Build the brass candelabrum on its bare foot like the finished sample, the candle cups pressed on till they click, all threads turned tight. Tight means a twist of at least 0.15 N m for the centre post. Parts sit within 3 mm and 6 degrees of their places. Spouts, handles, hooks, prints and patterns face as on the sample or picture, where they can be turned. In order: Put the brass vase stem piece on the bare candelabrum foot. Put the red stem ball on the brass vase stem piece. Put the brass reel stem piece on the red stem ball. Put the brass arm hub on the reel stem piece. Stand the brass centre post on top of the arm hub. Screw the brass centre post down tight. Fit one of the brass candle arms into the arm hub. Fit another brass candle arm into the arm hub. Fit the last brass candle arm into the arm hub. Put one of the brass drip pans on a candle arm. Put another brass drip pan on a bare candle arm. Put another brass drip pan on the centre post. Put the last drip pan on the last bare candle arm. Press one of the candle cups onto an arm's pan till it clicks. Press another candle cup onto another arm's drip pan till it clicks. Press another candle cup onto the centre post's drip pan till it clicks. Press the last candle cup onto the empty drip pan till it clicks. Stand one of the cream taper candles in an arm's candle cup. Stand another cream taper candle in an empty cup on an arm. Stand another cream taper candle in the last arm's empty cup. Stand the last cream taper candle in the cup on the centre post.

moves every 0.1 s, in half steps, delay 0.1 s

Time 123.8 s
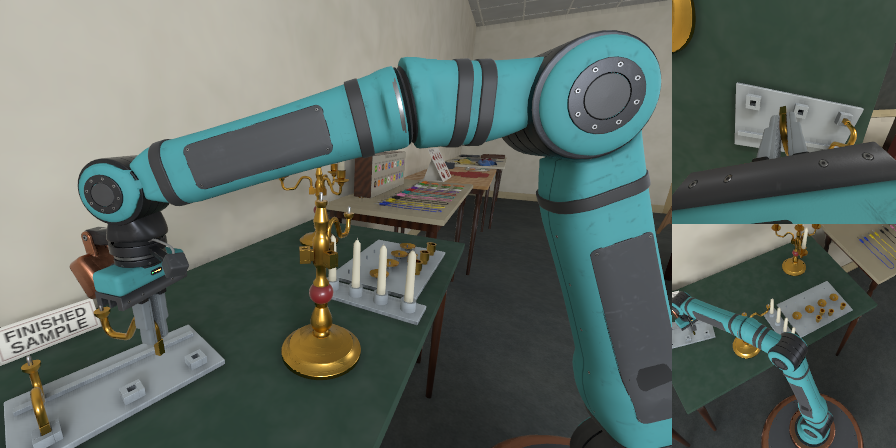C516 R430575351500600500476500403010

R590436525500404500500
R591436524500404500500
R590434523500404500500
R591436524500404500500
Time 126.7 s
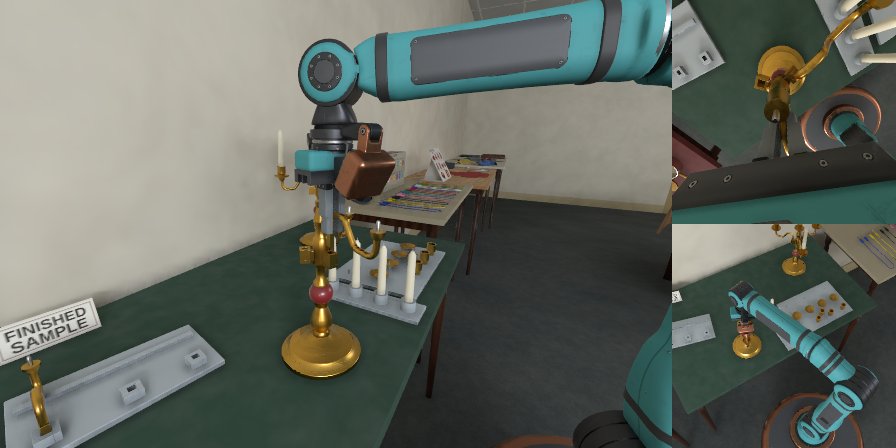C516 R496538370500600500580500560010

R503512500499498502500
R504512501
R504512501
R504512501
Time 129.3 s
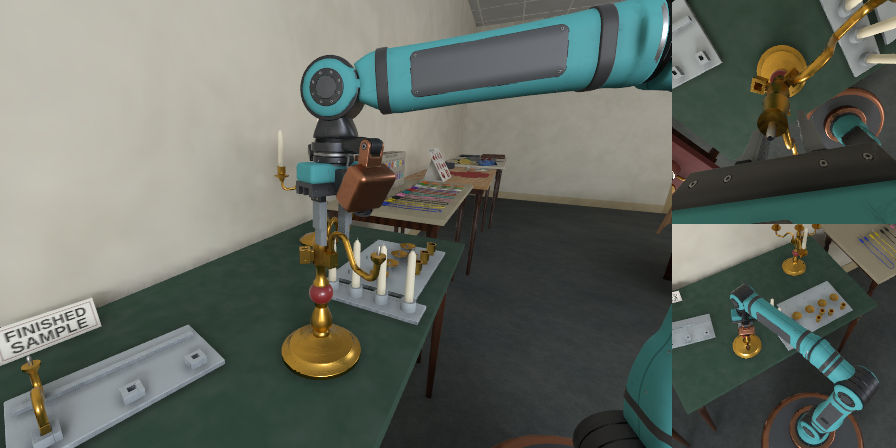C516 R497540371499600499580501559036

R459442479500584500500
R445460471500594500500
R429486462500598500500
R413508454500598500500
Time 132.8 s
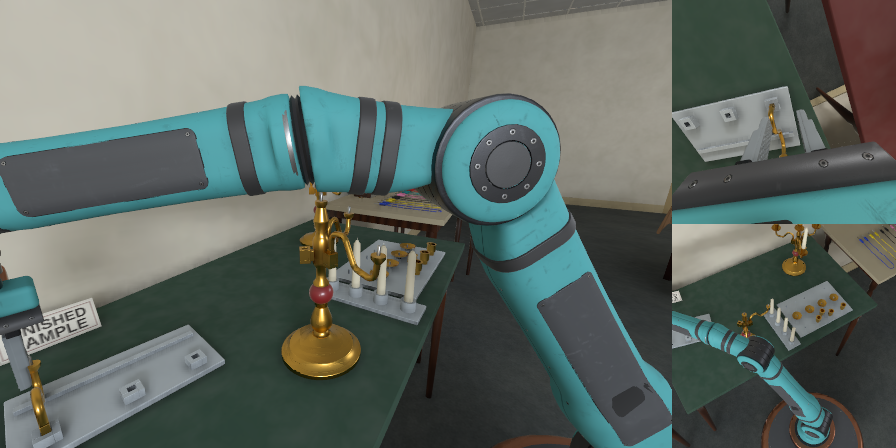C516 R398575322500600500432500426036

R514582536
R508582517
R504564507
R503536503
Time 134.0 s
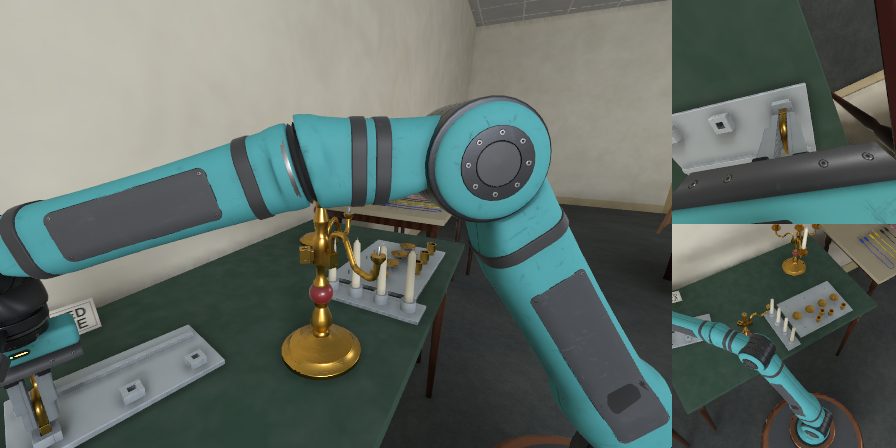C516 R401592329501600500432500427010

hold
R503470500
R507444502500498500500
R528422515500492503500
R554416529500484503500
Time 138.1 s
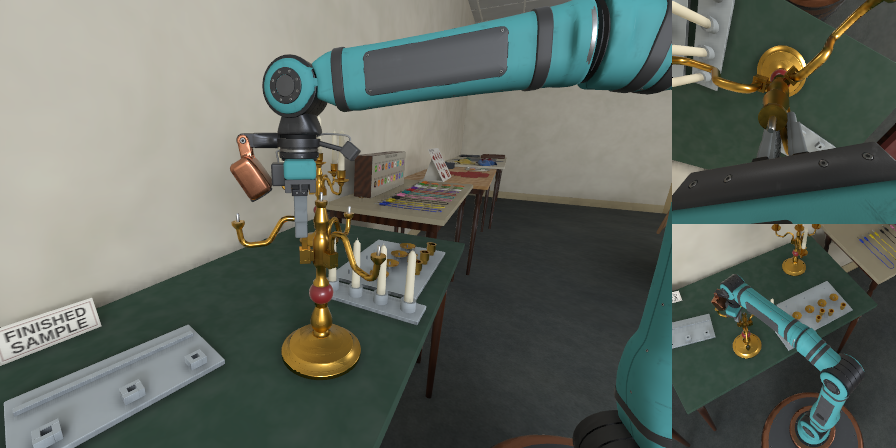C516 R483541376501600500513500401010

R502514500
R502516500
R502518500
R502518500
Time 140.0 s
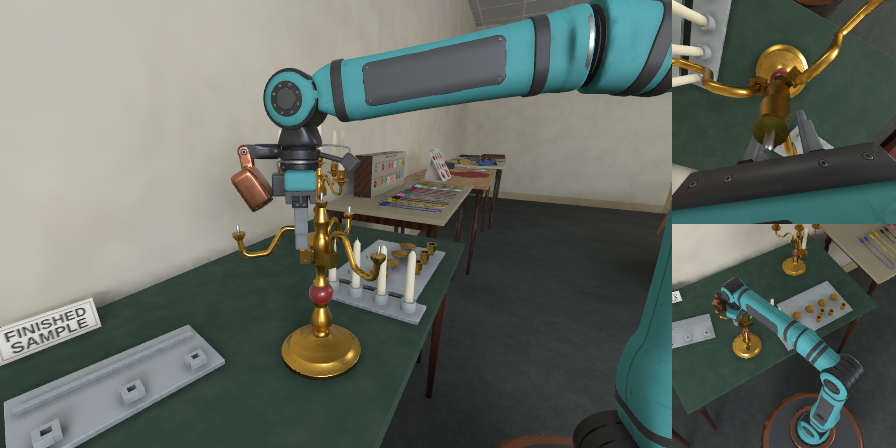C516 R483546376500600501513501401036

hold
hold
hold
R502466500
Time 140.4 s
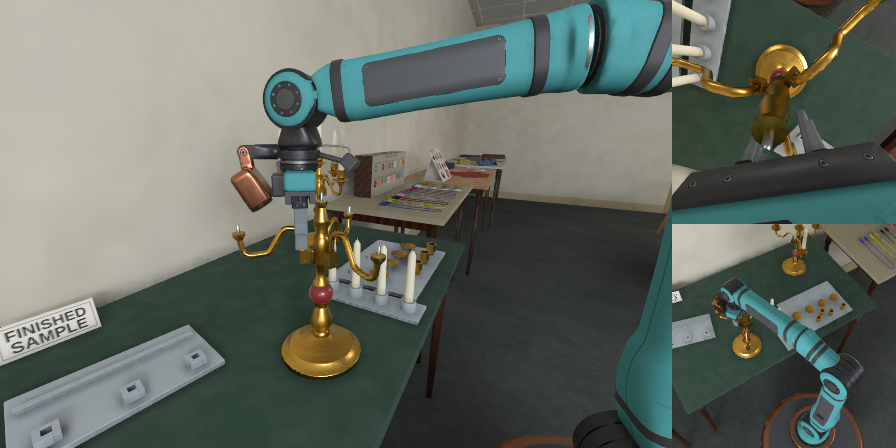C516 R483546376501600501513501401036

R498434504
R476404517
R454396532
R438400557
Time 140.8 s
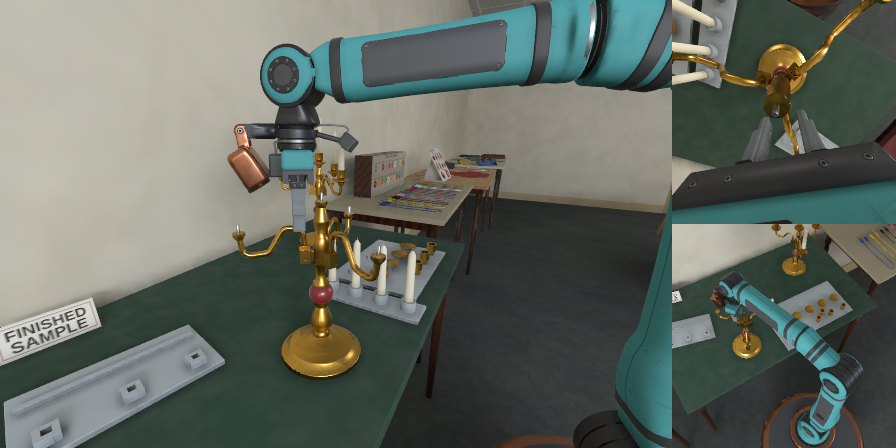C516 R481536377500600501513501401036

R444410577500500500538
R477432598
R517456615
R553476622500502500500
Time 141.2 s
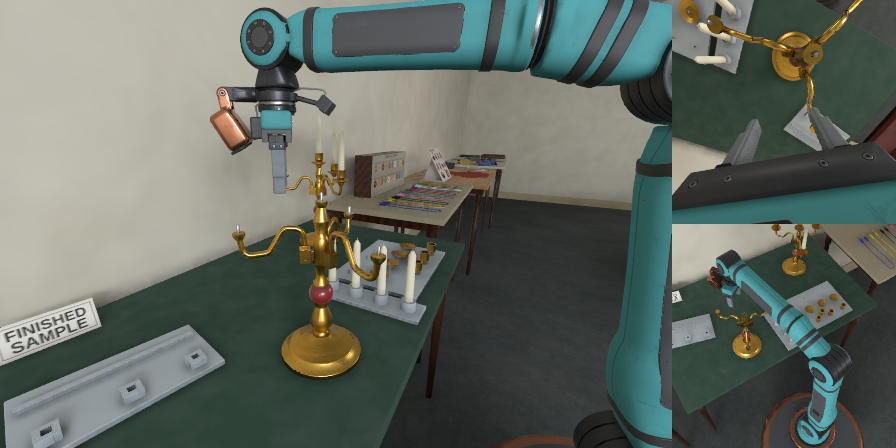C516 R473522390500600500513500401074

R571488624
R577496623
R580502623
R582512621
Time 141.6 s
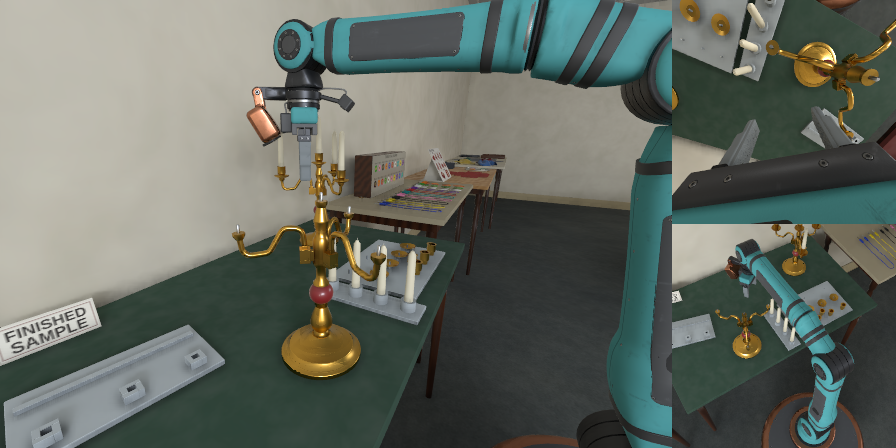C516 R483521410500600500512500401074

R583522617
R586538609
R587552601
R584572589500500500500
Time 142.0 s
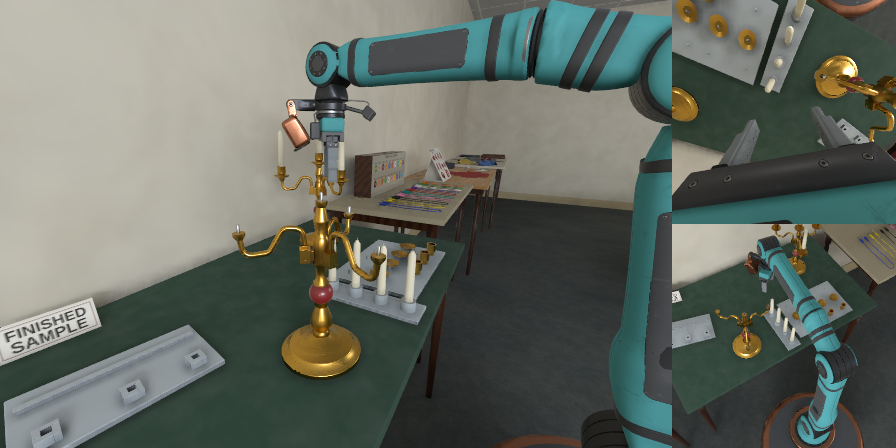C516 R496525429500600500512500401074

R582586576
R575602561
R573612549
R566620538
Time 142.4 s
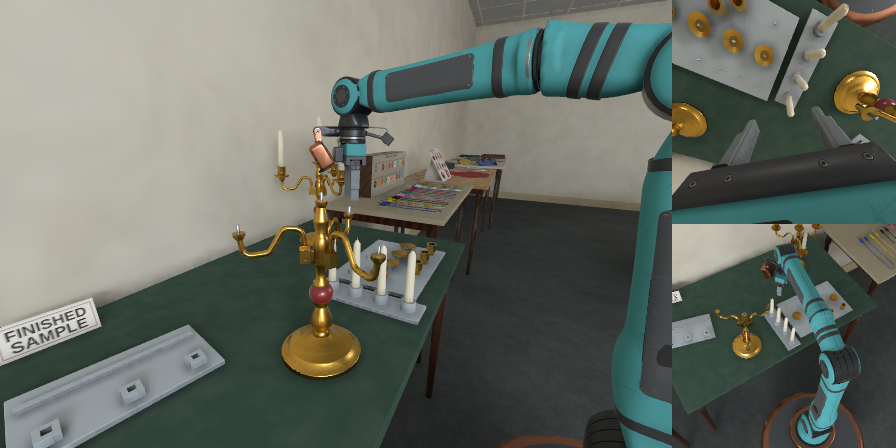C516 R509539441500600499512499401074

R563624532
R561626527
R561626526
R562626523500502500500
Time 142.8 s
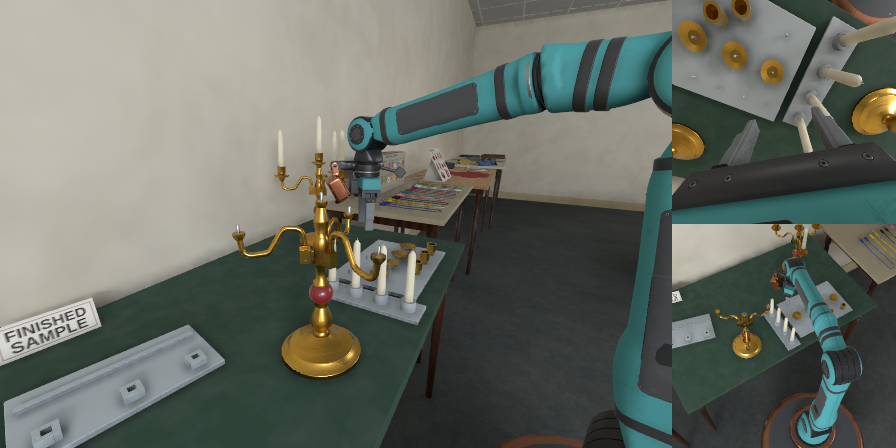C516 R519560447500600499512499401074

R560622523
R552606520
R540584517
R525550509
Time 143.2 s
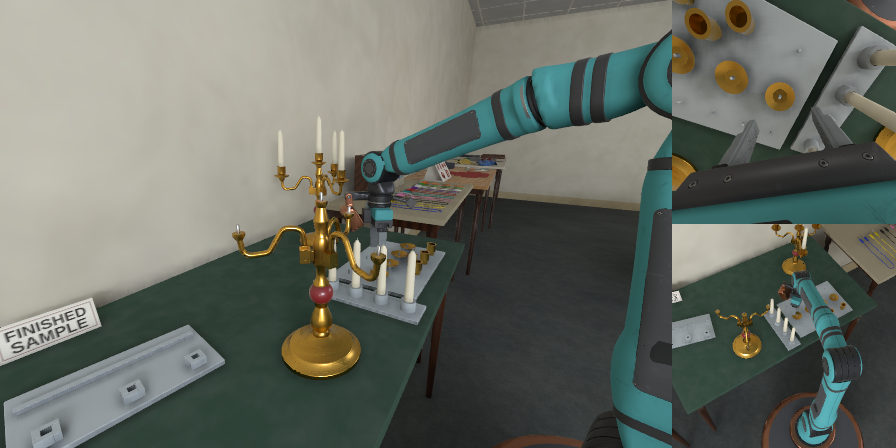C516 R528580451500600499511499401074

R514524504
hold
hold
hold
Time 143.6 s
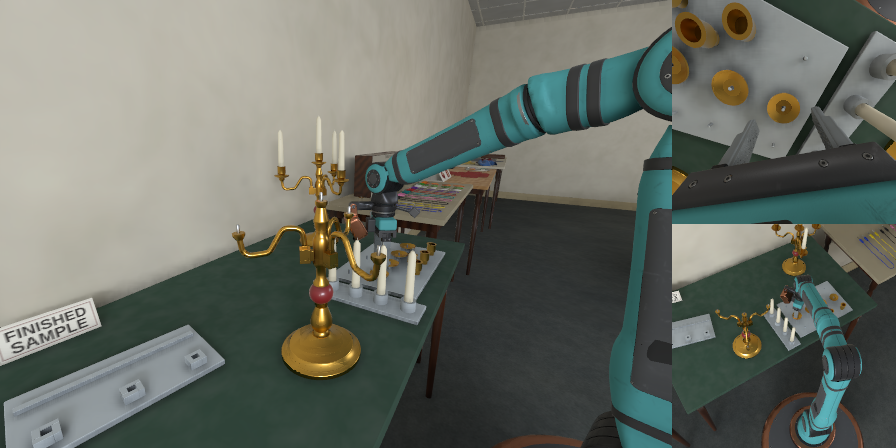C516 R531584452500600499511499401074

hold
hold
hold
R498496498
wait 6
R500518500
R500538502
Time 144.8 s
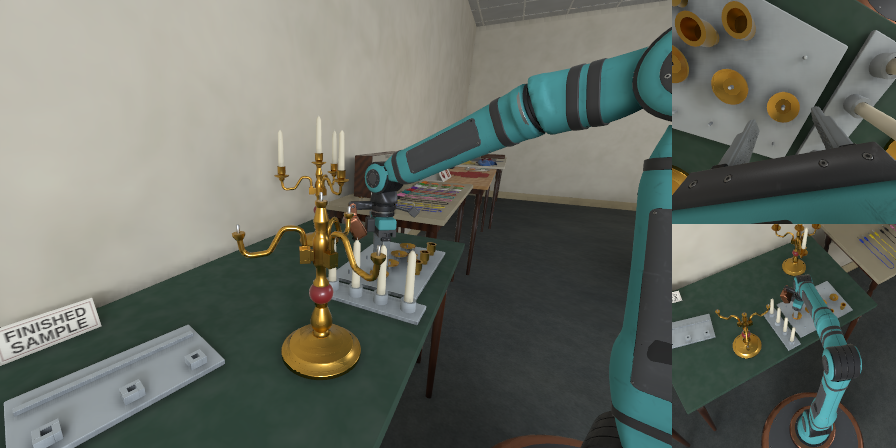C516 R530584452500600499511499401074

R500554502
R500556500
R500548498
R500538498
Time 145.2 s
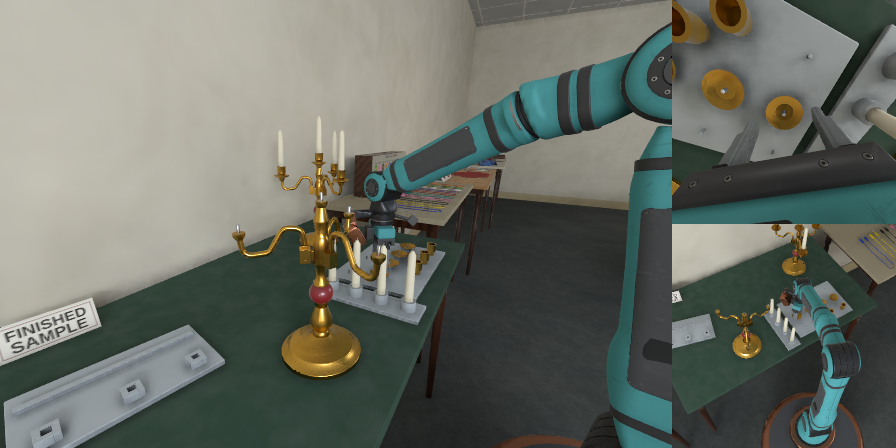C516 R530592452500600499511499401074

R502524498
hold
hold
hold
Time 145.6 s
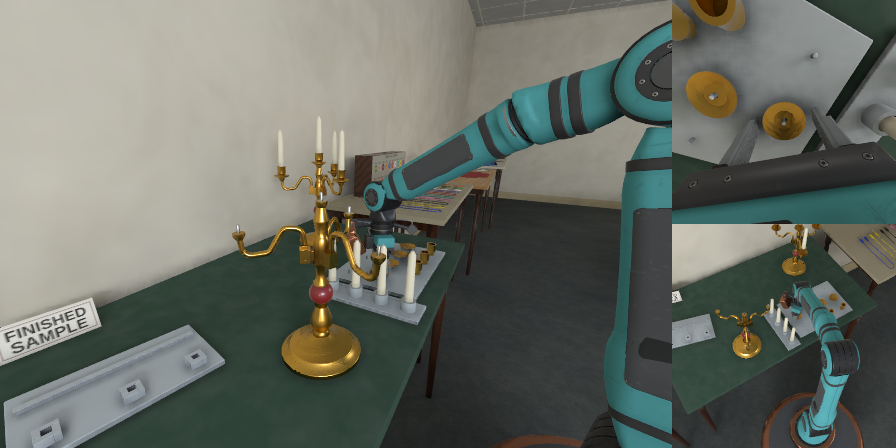C516 R530597452500600499511499401074

R500496500502500500460
R500498500502500500460
R500498498500500500460
R500498498500500500490
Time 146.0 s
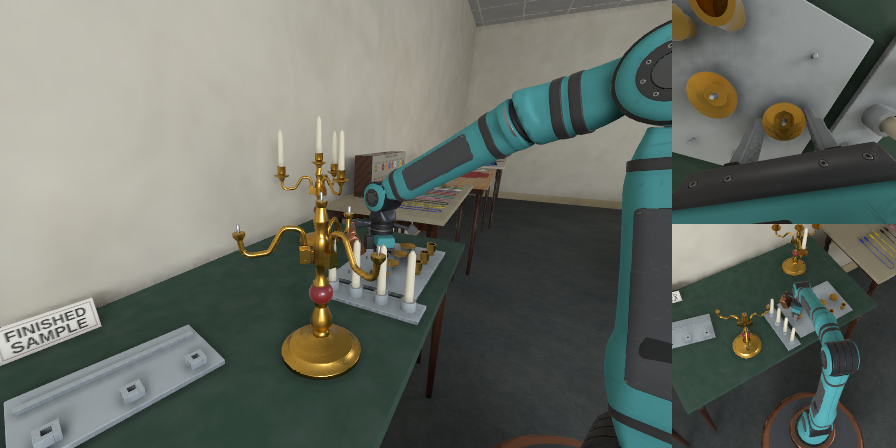C516 R530597452500600500511500401055

R500498498500500500490
R500498500500500500490
hold
hold
hold
R502498498
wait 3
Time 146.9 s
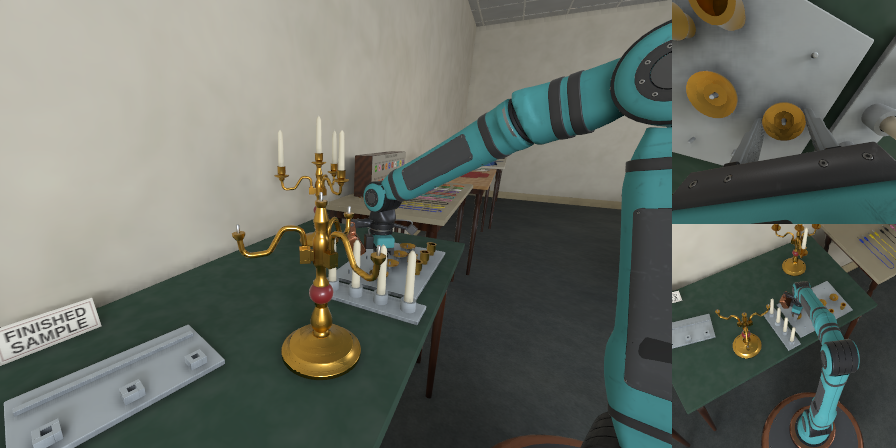C516 R530597452500600500511500401055

R500472498
R500448498
R500424498
R502416498
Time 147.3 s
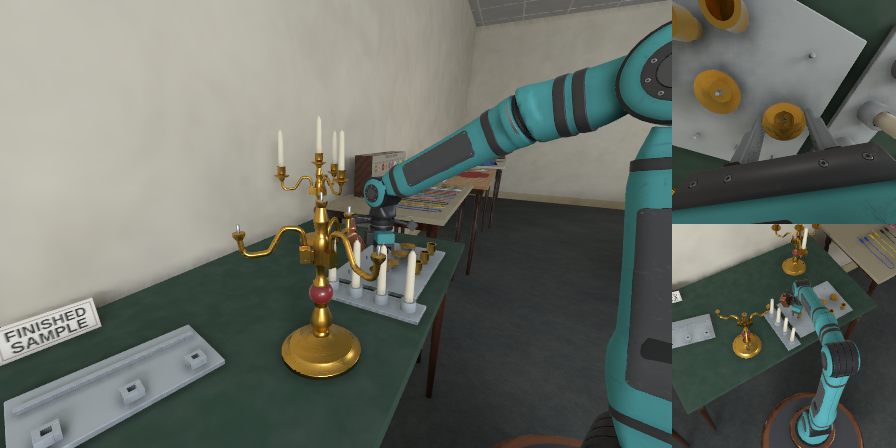C516 R530592452500600500511500401055

R498412500
R494410497
R479410494
R461410488
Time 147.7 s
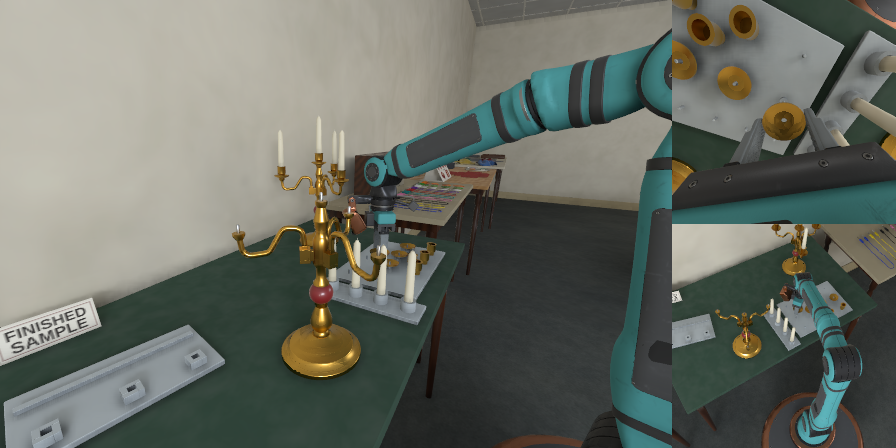C516 R529578452500600500511500401055

R434410483
R414410478
R399412471
R395414464500500498500
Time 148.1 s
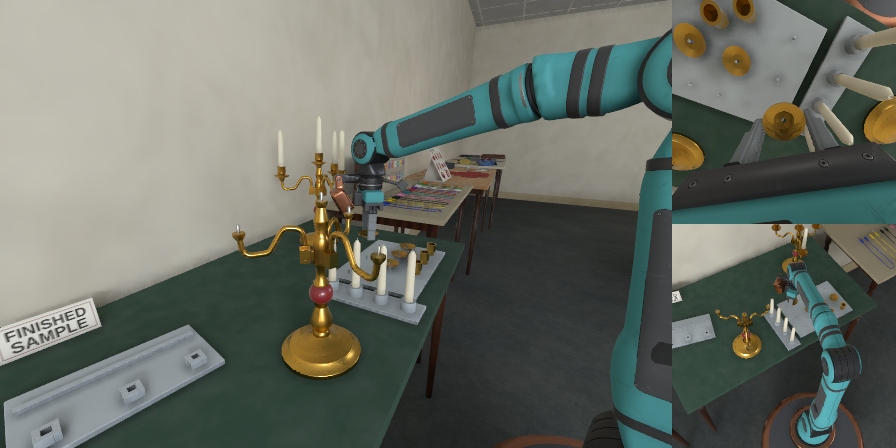C516 R519564449501600500511500401055

R396416454
R400420443
R405424429
R412430418
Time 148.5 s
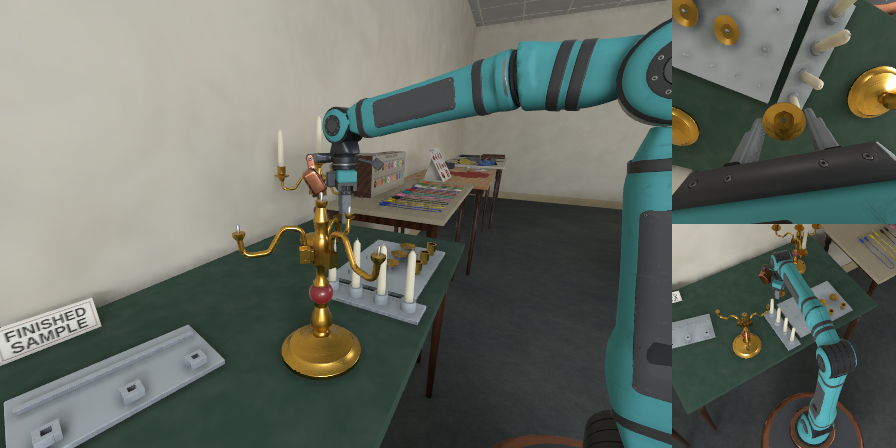C516 R502551442502600500511500401055

R420436405500498500500
R425442395
R430446390500500498500
R433448385
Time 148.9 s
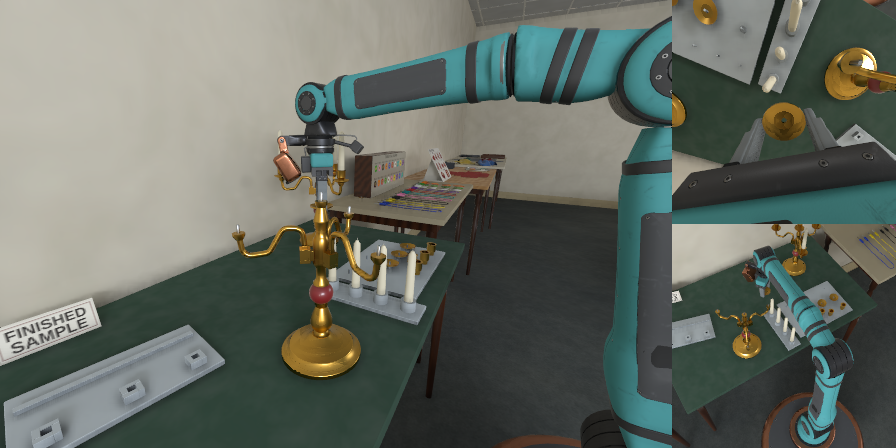C516 R488541427502600501512500401055

R433450385
R434450386498500500500
R434450386
R434450386498500500500
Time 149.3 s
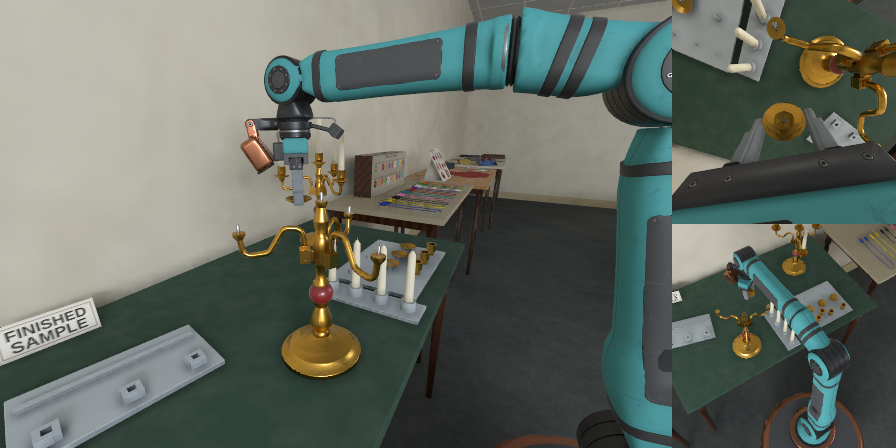C516 R477533408503600501511500401055

R434450386498500498500
R434450386
R434450386
R436452390
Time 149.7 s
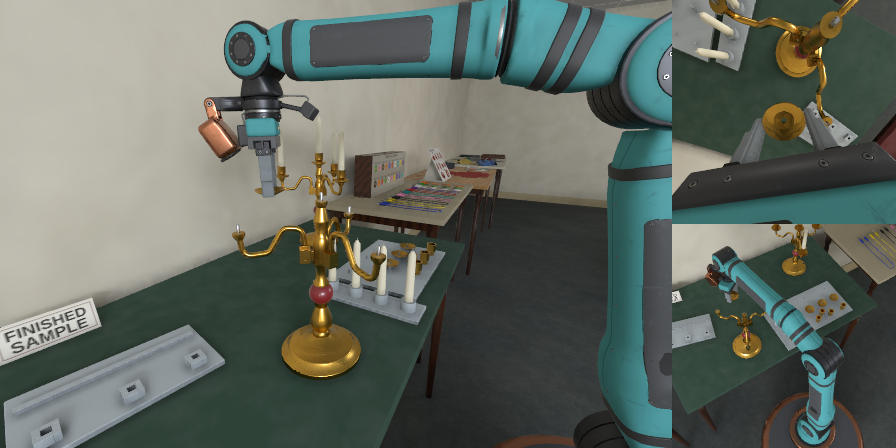C516 R465525389504600500511500401055

R444458405
R458466425
R475478453500500500500
R491488477
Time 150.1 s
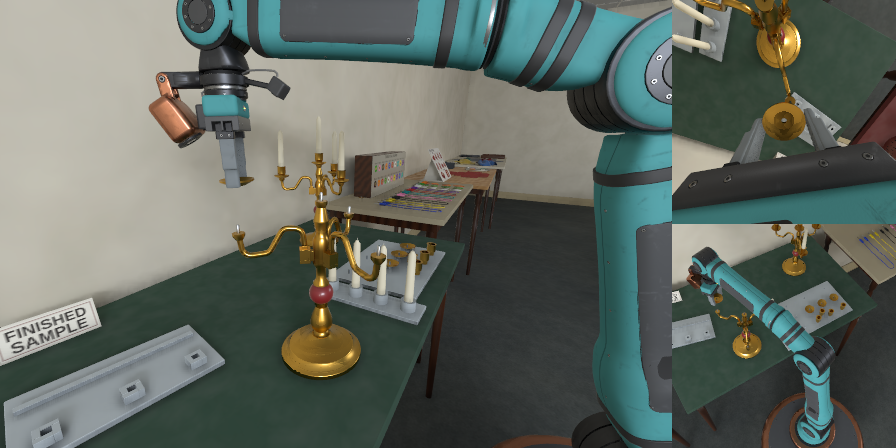C516 R456519374505600500511500401055

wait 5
R504496500
hold
hold
R504496500
hold
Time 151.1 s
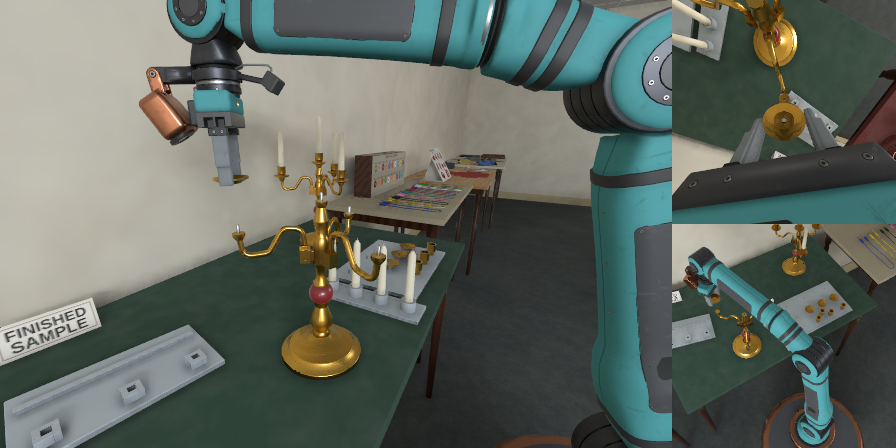C516 R456518373505600500511500401055

hold
R506522501
R506548499
R508576499
R508584499
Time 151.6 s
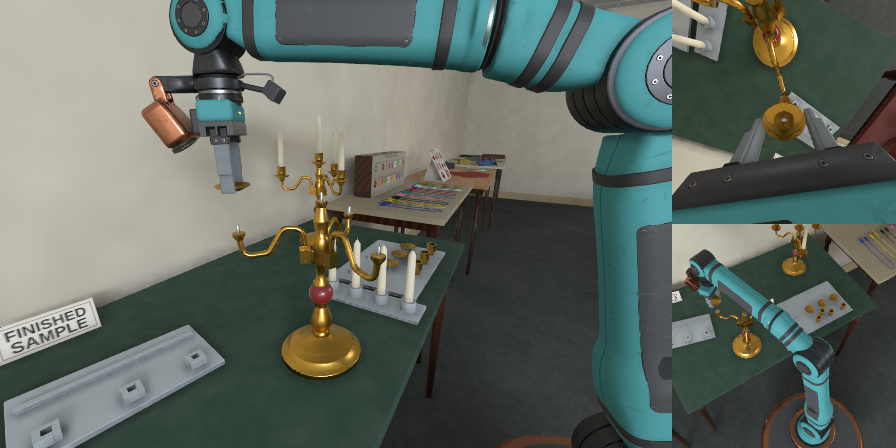C516 R456523373505600500511500401055

R508574499
R506556499
R504540498
R504530498
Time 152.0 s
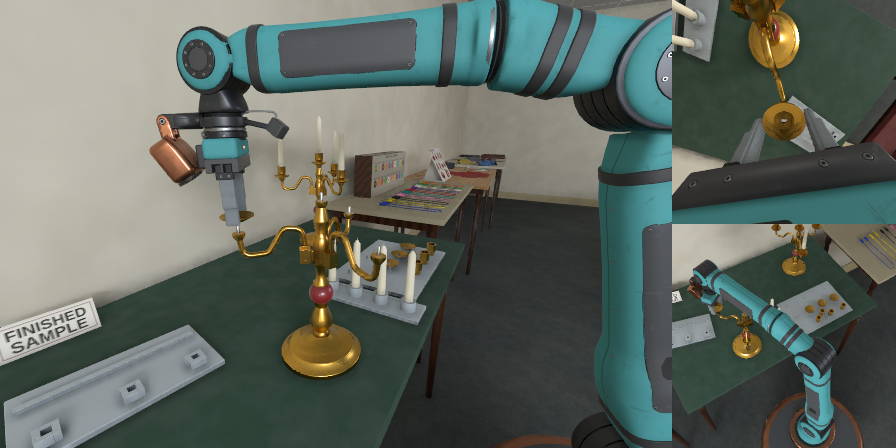C516 R457535373505600500511500401055

R504518500
R504508500
hold
hold
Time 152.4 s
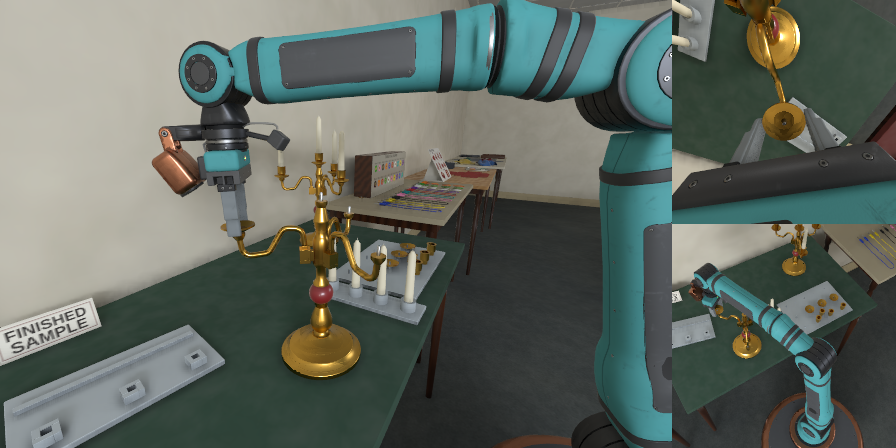C516 R457538373505600500511500401055

hold
R502502498
R502506498498500500517
hold
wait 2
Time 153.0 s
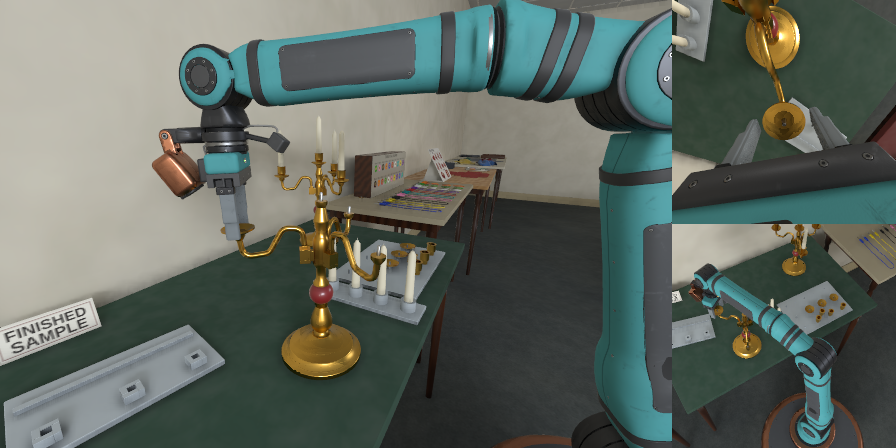C516 R457539373505600500511499401072

R502498498
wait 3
R505470507
R510446519
R526444555502500502500
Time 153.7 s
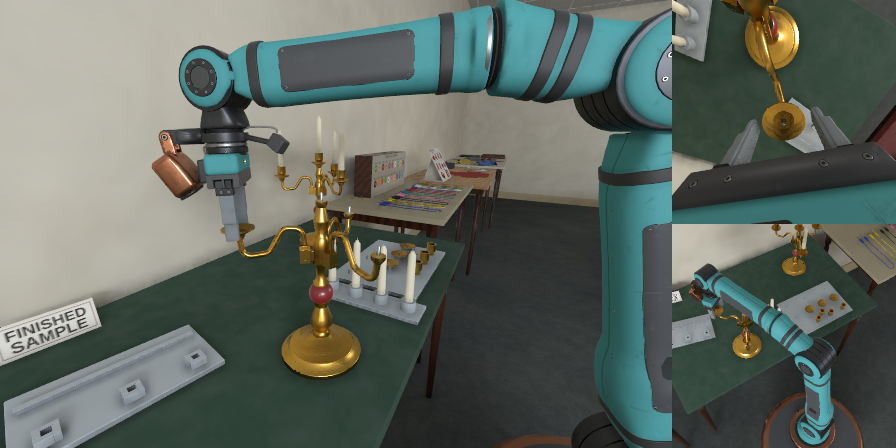C516 R457539373505600499511499401072

R544462590502500502503
R557484617
R564492628500500502500
R566496630
